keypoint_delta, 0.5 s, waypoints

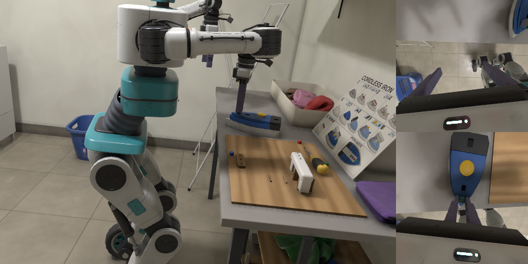R 204 369 1260, 0 100 0, -25 0 -97, 20. L 64 240 1529, 0 100 0, 13 0 -99, 128. Base. Camera 451, 4 36 93, 100 -10 0

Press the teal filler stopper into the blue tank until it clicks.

R500514500495500480505500519 B500500500
